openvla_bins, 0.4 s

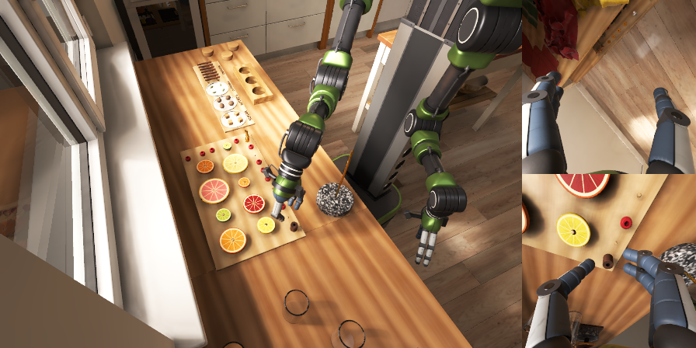R 77 106 832, 8 66 75, 64 -61 47, 40, tips 0 -29 146, 12 28 146, -12 28 146. L 541 248 971, -8 90 43, 39 -36 84, 126, tips 0 75 145, 12 -74 147, -12 -74 147. Base. Camera 1640, 0 -61 -79

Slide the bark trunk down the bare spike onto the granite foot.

142 145 123 128 128 128 61 128 132 128 128 124 127 128 124 127 128 128 128 128 128 128 255 128 128 128 128 128 128 128 128 128 128 128 128
